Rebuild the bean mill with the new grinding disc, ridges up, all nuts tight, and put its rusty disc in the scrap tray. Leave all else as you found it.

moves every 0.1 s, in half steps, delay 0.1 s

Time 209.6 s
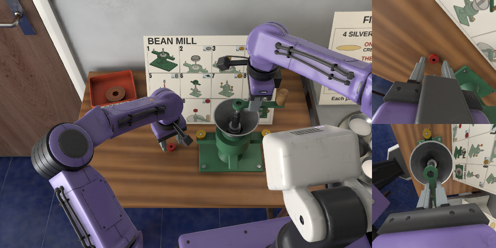C557 R537677381500600500501500600015e586603315 L480736386500600500589500546044e436638329

hold
L500516500
L498532502
L498540502
L498536502
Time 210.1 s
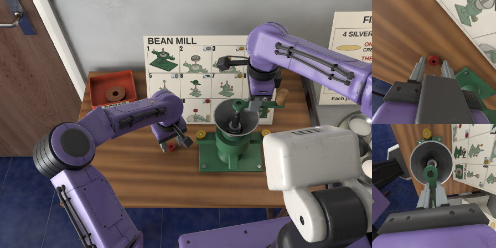C557 R537677381500600500501500600015e586603315 L480740387500600500589500546044e437640330

L500522500
L500510500
hold
hold
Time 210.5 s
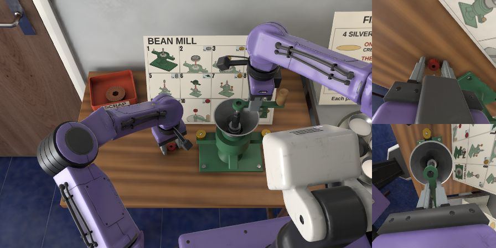C557 R537677381500600500501500600015e586603315 L480743387500600500589500546044e437641331

L500500500500498500460
L500500500500498500460
L500500500500500500473
hold
